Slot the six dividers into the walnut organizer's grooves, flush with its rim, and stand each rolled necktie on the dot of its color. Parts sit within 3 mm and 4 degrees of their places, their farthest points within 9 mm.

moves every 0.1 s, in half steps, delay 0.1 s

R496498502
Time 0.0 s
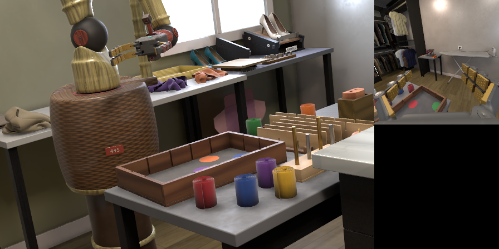C514 R460542660469507405405505531132e444440739

R502500501501502498500
R509502505504506498500
R522506504507512498500
R535514507511518496460
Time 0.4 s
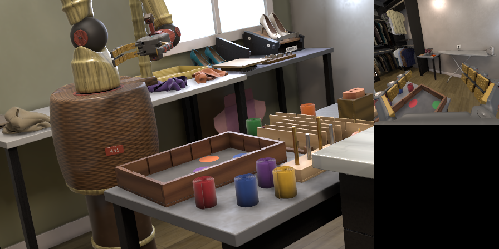C514 R461543660466509406406505534132e445440739

R549520508516524492460
R557524512520528490460
R561526512520530490460
R563528514520530488460
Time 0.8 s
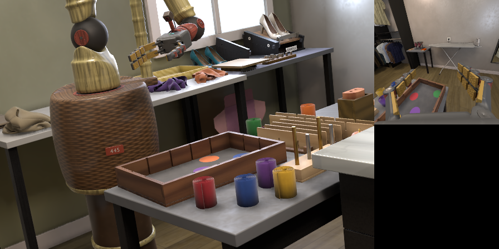C514 R473548662451522416414505552111e454442737

R563526514518530486460
R561524512517530485460
R561526512518530484460
R561526512516530482460
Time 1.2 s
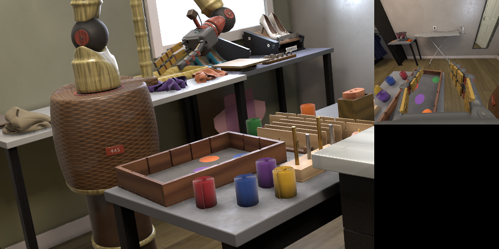C514 R487554665436538433429504570074e466446733

R563526511515530481460
R564526512515530481460
R563526514512530481462
R561526512510532480500
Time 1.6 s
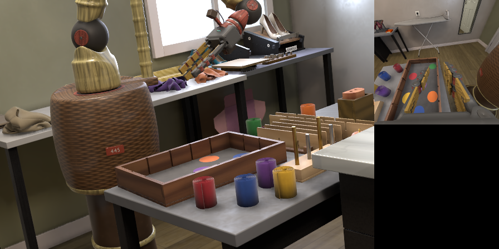C514 R502560667429553454447503585038e476452727

R561526512510532480500
R563526511510530477500
R563526514507530478500
R563524514506530477500
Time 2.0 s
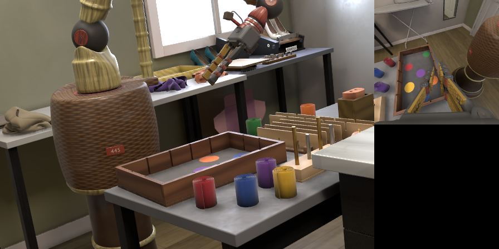C514 R516567670430566475468503595013e484459721

R563526514506532477500
R564526512504532475500
R564526512503532477500
R564526512500532477500
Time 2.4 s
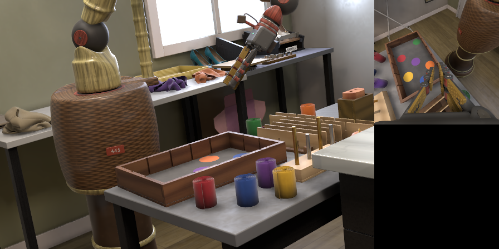C514 R531573672438578493491502600013e490465716

R564526512500532477500
R564526512498530476500
R563526511497532475500
R563526511496532476500
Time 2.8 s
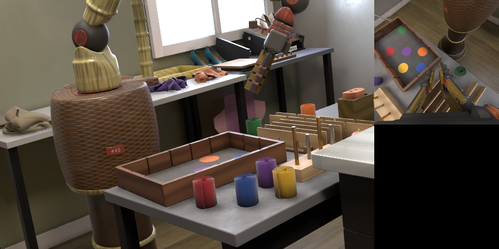C514 R546579675451587506514502599013e494471712

R564524512496532476500
R564526512493532477500
R565526510490532477500
R564526512490532477500
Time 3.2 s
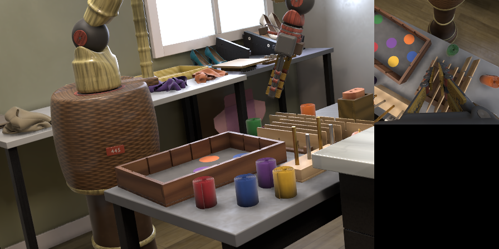C514 R560585677468594512537501593013e496474710

R564524512489532479500
R565524510489532479500
R564526509486532479500
R564526509485532480500
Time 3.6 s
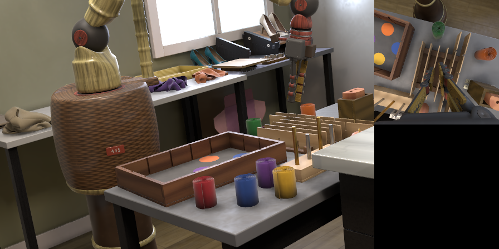C514 R575591679484598510558500582013e498477711

R560522511486530482500
R553520511487526485500
R538514507489520489500
R525508504492514491500
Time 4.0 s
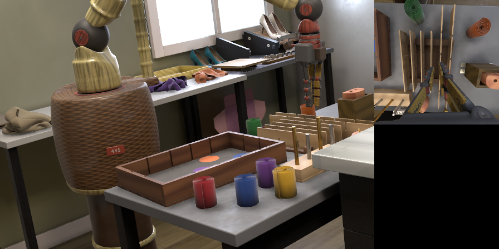C514 R588596681497600503573500568013e501481714

R509502502495508493500
R499498502
hold
hold
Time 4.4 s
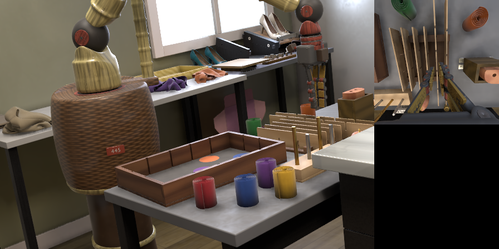C514 R591597681500600500576500565013e502481716

hold
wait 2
R496494502
R493492502
hold
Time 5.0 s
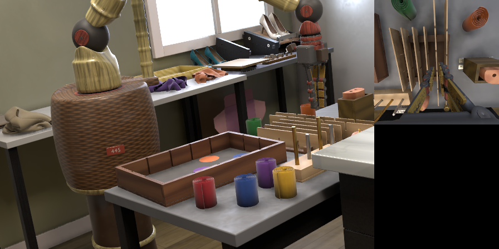C514 R591597681500600500576500565013e501481716

hold
hold
R498502503
R495508506
R490520510
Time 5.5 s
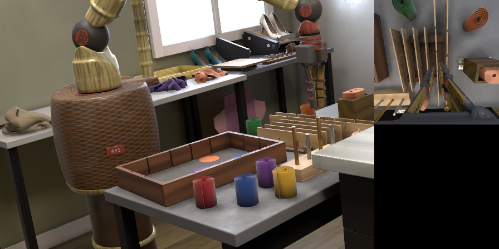C514 R590597681500600500576499565013e501481716

R487528513497500500500
R487536513
R491540511
R492542507
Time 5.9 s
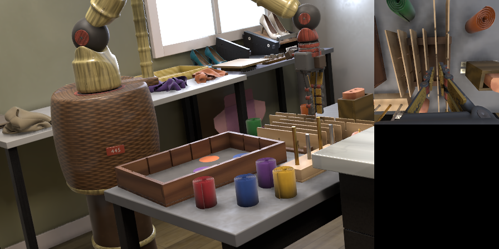C514 R589604683500600499576500565013e502483717

R496538502
R497526500
R499514502
R498504503
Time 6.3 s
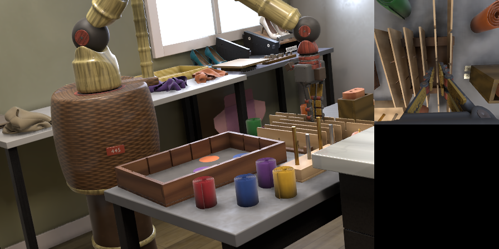C514 R588613683500600499576501565013e504487716

hold
R496494502500500497487
hold
R496496502500500500500
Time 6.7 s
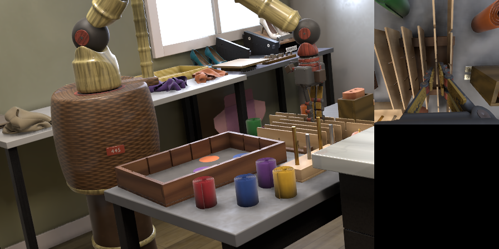C514 R588614684501600499576500565013e504488716

hold
hold
hold
hold
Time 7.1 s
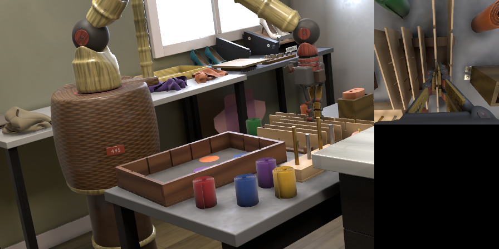C514 R588614684501600499576500565004e504488716

hold
hold
hold
hold
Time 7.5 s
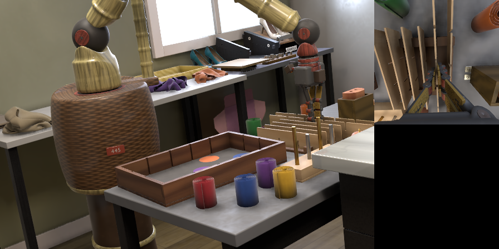C514 R588614684501600499576500565003e504488716

hold
R497484500
R497468500
R493444499500500500500
R485426496500504500500
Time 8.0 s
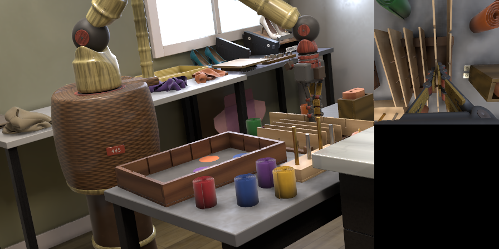C514 R588610684501600499576500565003e503486716

R473410489500512500500
R460406484500520500500
R444410477500528500500
R433418473500534503500
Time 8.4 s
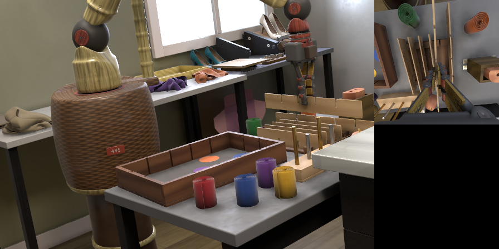C514 R582592681502600499583499556003e496474717

R428430469500536503500
R425444467500536503500
R423466468500538503500
R423484468500538500500
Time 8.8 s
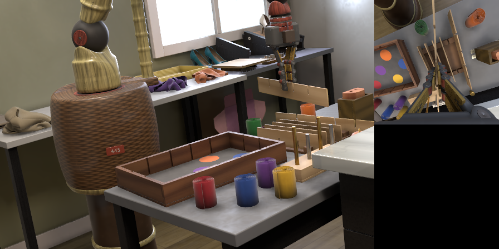C514 R567579674501600499594500533003e484461716

R423502468500538500500
R425508467499538502500
R422512467500538503500
R423512468499538502500
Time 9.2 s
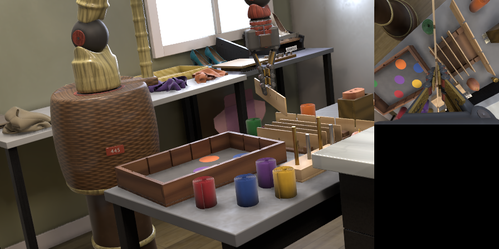C514 R551580667500600499600500505003e475455714

R423512468500538500500
R423512468500538500500
R423510465500538500500
R422514467499538502500
